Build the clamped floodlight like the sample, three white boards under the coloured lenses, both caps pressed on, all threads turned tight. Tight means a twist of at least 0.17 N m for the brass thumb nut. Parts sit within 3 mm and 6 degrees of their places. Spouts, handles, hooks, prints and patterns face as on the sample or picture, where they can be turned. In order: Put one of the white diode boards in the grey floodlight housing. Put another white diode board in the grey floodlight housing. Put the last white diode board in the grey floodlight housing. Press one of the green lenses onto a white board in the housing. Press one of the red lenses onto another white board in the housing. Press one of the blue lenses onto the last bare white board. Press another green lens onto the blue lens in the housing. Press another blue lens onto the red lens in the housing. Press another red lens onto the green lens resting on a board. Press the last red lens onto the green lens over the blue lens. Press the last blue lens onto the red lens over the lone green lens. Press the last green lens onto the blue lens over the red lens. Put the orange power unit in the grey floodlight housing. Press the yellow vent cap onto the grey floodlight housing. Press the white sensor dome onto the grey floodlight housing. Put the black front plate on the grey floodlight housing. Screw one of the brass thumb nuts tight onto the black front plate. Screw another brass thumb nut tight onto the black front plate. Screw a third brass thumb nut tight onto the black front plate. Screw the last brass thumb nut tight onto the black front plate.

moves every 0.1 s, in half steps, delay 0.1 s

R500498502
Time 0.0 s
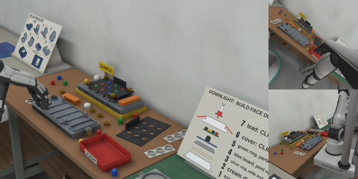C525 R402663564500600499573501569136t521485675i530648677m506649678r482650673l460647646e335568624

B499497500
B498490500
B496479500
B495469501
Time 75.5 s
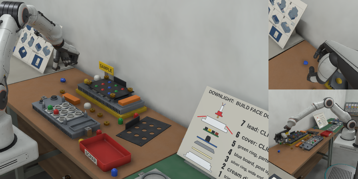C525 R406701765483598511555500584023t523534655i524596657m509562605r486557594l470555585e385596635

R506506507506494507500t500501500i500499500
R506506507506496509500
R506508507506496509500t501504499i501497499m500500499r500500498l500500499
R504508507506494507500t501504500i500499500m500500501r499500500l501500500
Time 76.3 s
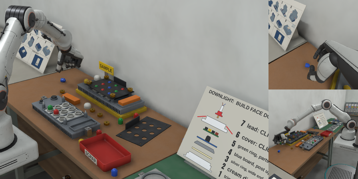C525 R408706769471595516548500588018t524538654i524593656m509562605r486557593l470555584e391601637

R503510505506496509500
R505510503504496509500
R504512501504496507500
R504512501504496507500
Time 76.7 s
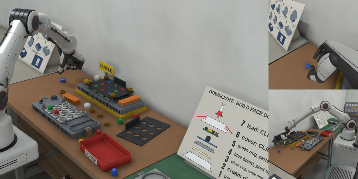C525 R408709770465592517544500590017t524539654i524594656m509562606r486557594l469555585e394604639

R502514501504494509500
R502514501506494509500
R502516500506496509500
R504516499504496509500
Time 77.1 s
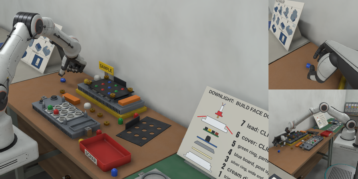C525 R408713771459589518540500592017t524539654i524594656m509562606r486557594l469555585e397608641

R504516499504496507500
R502516500504496507500
R500512498504496507500
R501512498
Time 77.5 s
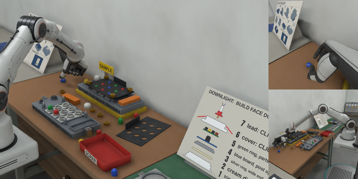C525 R409716771453586519537500593017t524539654i524594656m509562606r486557594l469555585e400612642

R501506498
hold
hold
hold
R494508499
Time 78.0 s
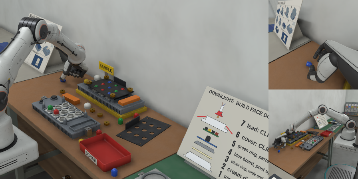C525 R409718771452586519537500593017t524539654i524594656m509562606r486557594l469555585e401614643

R488520503
R483528504
R483526504
R484522504
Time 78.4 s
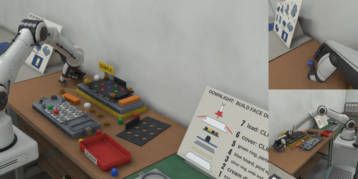C525 R406723773452586519537500593017t524539654i524594656m509562606r486557594l469555585e400616645

R490516500
R494508499
R496504499
hold
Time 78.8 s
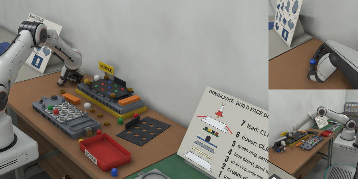C525 R404726773452586519537500593017t524539654i524594656m509562606r486557594l469555585e399619646

hold
Rt500502500i500498500
Rt500505500i500496500
hold
Ri500496500
Ri500496500
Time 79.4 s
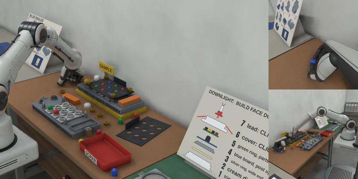C525 R404726773452586519537500593012t524543654i525591656m509562605r486557594l469555585e399619646

Ri501496500
Rt500502500i501496500
Rt500503500i501495500
Rt500499500i499500500
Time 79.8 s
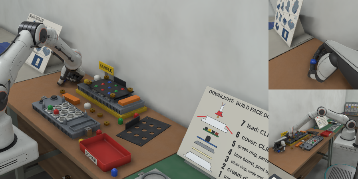C525 R404726773452586519537500593008t525544654i525587656m509562605r486557594l469555585e399619646

Rt500502499i500498499m500500499r500500499l501500499
Rt500505498i500496497m500499495r500500496l501501496
Rt500507498i501494497
Rt500505498i501496498m500500495r500500496l501501496
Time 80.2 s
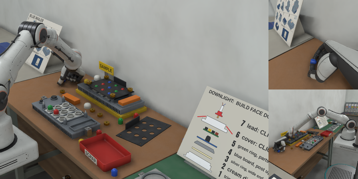C525 R404726773452586519537500593007t525545654i525586656m509561603r486557592l470556583e399619646

Rt500505498i501495498m500500495r500500496l501501496
Rr500500496
Rt500503499i500497499m500500496r500501496l500501497
Rt500501500i500499500m500500496r500501496l500501497
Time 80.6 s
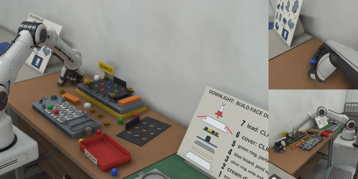C525 R404726773452586519537500593006t525545653i525585656m509561597r486557587l470557578e399619646

Rm500500496r500501496l500501497
R500490498500500498500m500501497r500501497
R500484498497498497500m500502498r499502498
R498482499495496489500t500503500i501496499
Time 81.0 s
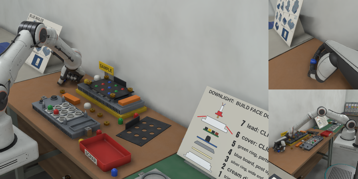C525 R404726773453586519537500593008t525545654i525586656m509562592r486558583l470558575e399618646

R498486499493494481500m500501500
R496486501491490473500t500504499
R498488499490488467500i500496498m500500499r500501499l500500499
R498490499489488464500t500505498i500495498r500501498l500501498
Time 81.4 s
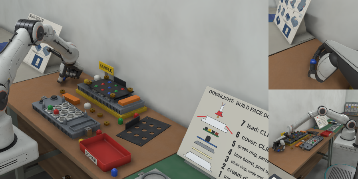C525 R404724773466593511531500595008t525545654i526585656m509563592r486559582l469558575e396616646

R496490499490490465500t500506498m500500498r500502498
R496490499490490465500t500507498i501494498
R495492497491488463500i501493497r500501499
R498492499493488463500m500501499
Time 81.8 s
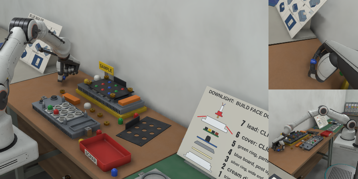C525 R405723773491600502523500597007t524546654i525585657m509563590r486561580l469559573e390615647

R498492499493488465500t501508498i501492497
R495494497493488465500t501508497
R495496497493488463500
R495496497495490462500
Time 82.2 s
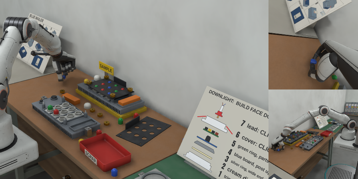C525 R406721773517598498514500599007t524546654i525585657m509564589r486561580l469559573e384614648

R497496497495490464500
R497498495497488464500
R495498497497488464500
R495500497497490464500
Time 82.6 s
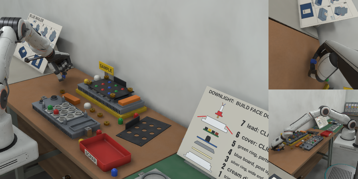C525 R407721773543590498506499600007t524546654i525585657m509564589r486561580l469559573e378615648

R497500497499490463500
R497502495499488463500
R497502495501488463500
R497504497501488463500
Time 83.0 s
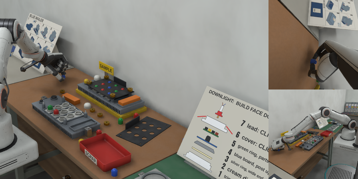C525 R407720773566575502497500600007t524546654i525585657m509564589r486561580l469559573e372616649

R499504496501488463500
R499504496502490467500
R499504496502492473500
R499510496502496483500
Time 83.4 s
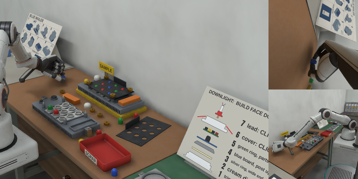C525 R408720773582557509489500599007t524546654i525585657m509564589r486561580l469559573e368620651

R499510496502498491500t501506498i501493497
R499508496t501504499i501495498
Rt501503499i501496498m500499501
Rm500499502r500499501l501499501
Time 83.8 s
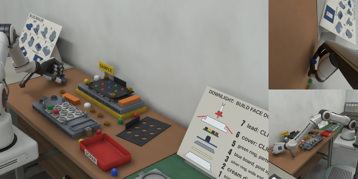C525 R408722773585552511487500599008t524546655i525585657m509564589r486561580l469559573e366623652

R501496498
Rm500500502r500499502l501499502
hold
R500500498
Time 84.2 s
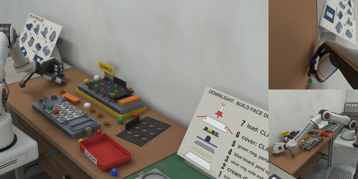C525 R408722773585552511487500599007t525545655i525585657m509563592r486560582l469558574e367623652

R500502500
R500504500
R500506500
hold
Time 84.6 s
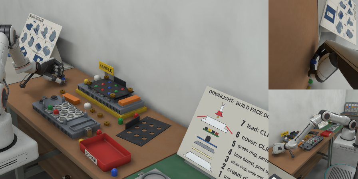C525 R408723774585552511488500599008t525545655i525585657m509563592r486560582l469558575e367624652

R500496498t500505498
R501496496t501506498i501495498m500500499r499501498l500501499
Rm500500498l500501498
hold
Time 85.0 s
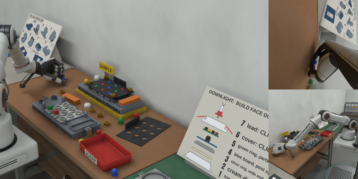C525 R408723774585552511487500599007t524545654i526585656m509563592r486560581l469559574e367624652

Rm500500498r500501498
hold
Rt500504498i500496498
Rt500502499i500498499r499500500
Rt500499500i500501500m500500501r500499501
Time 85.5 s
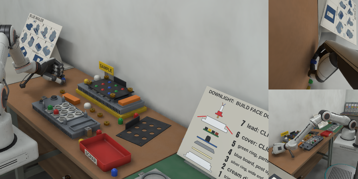C525 R408723774585552511488500599007t524545654i525585656m509563589r486561580l469559573e367624652

Rt500499500
Rt500498500i500502500
Rt500498500i500502500
Rt500495500i499505500m500500501l500500501
Rt500493500i499509500m500499507r500500505l500499502
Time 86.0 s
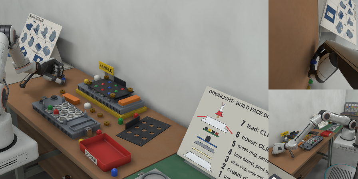C525 R408723774585552511488500599011t524543654i525588657m509564590r486560580l469559573e367624652

Rt500495500m500498510r500498505l501497507
Rm500498510r500499504l501498505
Rm499500508r500497506l502497505
Rr500497505l501498504
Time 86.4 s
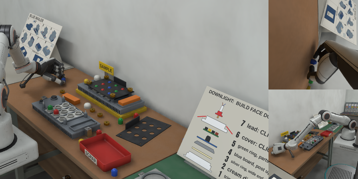C525 R408723774585552511488500599020t524537654i524596657m509561600r486559585l469556578e367624652

R499496496m500501503r500497505
R493492496m500500502r500500503l501500503
R487484497r500501502
R481476496r500501502l500501502
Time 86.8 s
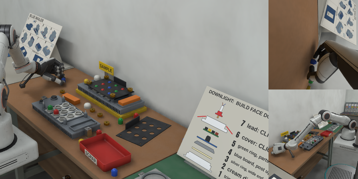C525 R407723774585552511487500599021t524537654i524597657m509562605r486556591l470554582e366623652

R474470494r500501502
R472472494
R476474495
R486482495
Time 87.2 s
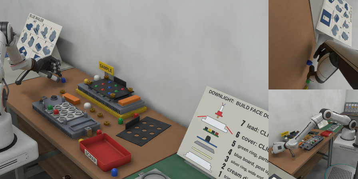C525 R402718773585552511487500599021t524537654i524597657m509562605r486557594l469555584e364620650

hold
hold
hold
R500488498
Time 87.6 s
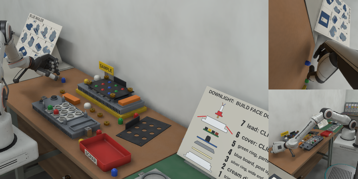C525 R400716773585552511488500599021t524537654i524597657m509562605r486557594l469555584e363619650

R500478498499500502500
R500468498499504506500
R502466500500510510500
R504470501498516517500
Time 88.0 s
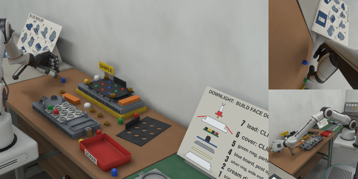C525 R400711773584554509490500599021t524537654i524597657m509562605r486557594l469555584e363617649

R507478502499520523500
R509484502501518522500
R508488500501516520500
R506492501501510514500
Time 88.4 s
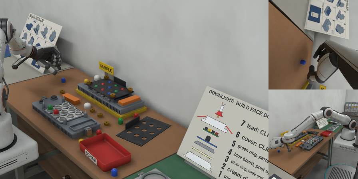C525 R401708773575567498503500600021t524537654i524597657m509562605r486557594l469555584e365616649

R504496499499506506500
hold
R501498498
R501496498502500501500
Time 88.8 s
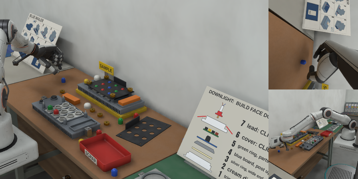C525 R402708773571570494507501600021t524537654i524597657m509562605r486557594l469555584e366617649

hold
hold
hold
Rt500497506i499505508m500500506
Rt500483517i501522519m499502529
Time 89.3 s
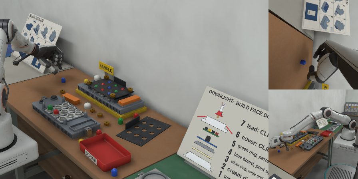C525 R402708773571571495508500600021t524537655i524597657m509562606r486557594l469555584e366617649

Rt501466522i502540520m498531559
Rt499457515i505543511m500577563
Rt498465504i507524503m501574541
Rt497481498i507507500m502554513
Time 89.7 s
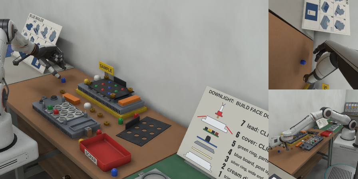C525 R402708773571571495508500600108t524497678i527642678m507611674r486557594l469555584e366617649

Rt498492498i505503499m501524500
hold
hold
Ri501506498
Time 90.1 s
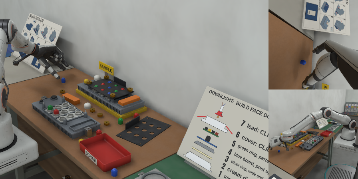C525 R402708773571571495507500600136t521484675i533643679m509649678r486557594l469555584e366617649

hold
hold
Rt500503501i500502499m500499500
Rt500511501i500496499m500493500
R501496498500502502500t500516501i500491499m500488500
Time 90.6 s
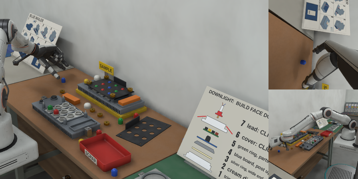C525 R402708773571571495507500600136t521486676i533643679m509649678r486557594l469555584e366617649

R501496498501504506500m500487500
R501494498500506508500t500511500i501491499m500487500
R501492498500508510500t500512500i501489500m501488500
R502494500503510512500t500515500i500486500m501488500
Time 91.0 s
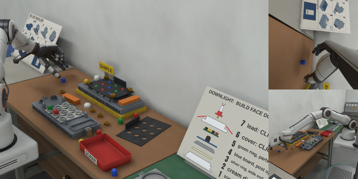C525 R402708773567574492511500599107t521503677i534632678m508633678r486557594l469555584e367617649

R504494499503510512500t500513500i500486500m500488500
R504494499503510512500t500511500i500487500m500488500
R504494499503510512500t500510500i500487500m500488500
R503494497503512512500t500509500i500488500m500488500
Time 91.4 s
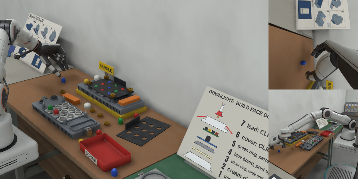C525 R402707773559580489519500598075t521519677i534614678m509617678r486557594l469555584e368618650

R503496497503512512500t500509500i500488500m500488500
R504496499503510512500t500509500i500489500m500488500
R506496499503510512500t500509500i500489500m500488500
R506494499505510513500t500509500i500496500m500489500
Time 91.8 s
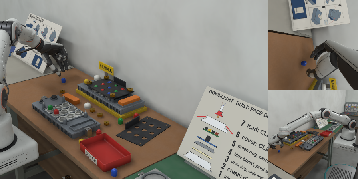C525 R403707773551585486527500596049t521530677i534599678m509602678r486557594l469555584e369620651

R504494499505510511500t500509500i500496500m500495500
R503494497505510511500t500503500i500497500m500496500
R503496497505510511500t500504500
R505496497505510511500t500502499i500499500m500497500
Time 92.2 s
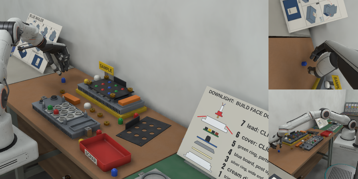C525 R403707773542590485535500594033t521538677i534594678m509594678r486557594l469555584e371620651

R506496499505510511500t500502500i500499500m500499500
R505496497505510511500t500503500m500499500
R503496497505510511500t500507499i499497500m500497499r500500497l501501497
R503494497507510511500t499500500i500500501m500501500r499500500l501500500
